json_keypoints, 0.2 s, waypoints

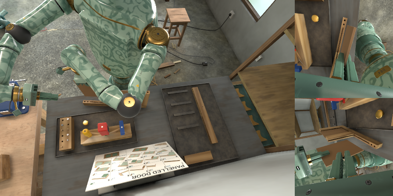R 464 -44 245, -60 64 -48, 42 -25 -87, 6. L 315 32 250, -2 3 -100, -84 -54 0, 3. Base. Camera 532 439 961, -41 -15 -90, -54 83 11
{"right": {"points": [536.8, -120.4, 301.6, 458.9, -40.3, 255.8, 469.8, -46.8, 233.2]}, "left": {"points": [317.7, 28.0, 370.1, 305.1, 25.3, 250.2, 324.6, 37.9, 250.1]}, "base": [0.0, 0.0, 0.000]}

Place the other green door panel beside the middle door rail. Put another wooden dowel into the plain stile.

{"right": {"points": [536.7, -120.5, 301.5, 460.0, -41.1, 253.2, 468.4, -46.2, 235.8]}, "left": {"points": [319.1, 31.3, 368.2, 307.7, 29.4, 248.4, 324.5, 40.3, 248.3]}, "base": [0.0, -0.1, 0.000]}
